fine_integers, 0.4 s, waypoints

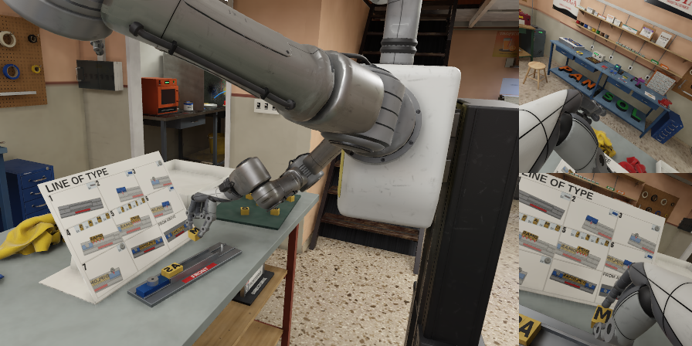R 523 -67 97, 22 24 -95, 93 -34 13, 13, tips 15 30 134, 16 71 135, 7 48 68, -12 47 60. L 583 101 588, 43 -70 -57, -80 -59 11, 104, tips 9 10 133, 25 -112 135, 6 -113 135, -11 -113 131. Base. Camera 59 791 542, 30 -91 -27, -94 -33 4
52347,-6689,9668,-24655,-17709,-4936,1300,1525,3037,13398,1615,7071,13497,678,4843,6765,-1155,4691,6012,58257,10108,58752,21785,-10252,10612,10370,877,988,13310,2491,-11246,13485,645,-11254,13532,-1139,-11326,13128,0,0,0

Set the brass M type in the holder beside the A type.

51314,1206,8068,-22527,-16953,-5307,0,1625,5086,12752,1918,5129,12848,671,4773,6818,-1107,4624,6044,58257,10108,58752,21773,-10261,10626,10370,877,987,13310,2493,-11248,13484,645,-11251,13532,-1140,-11326,13128,26,-14,2
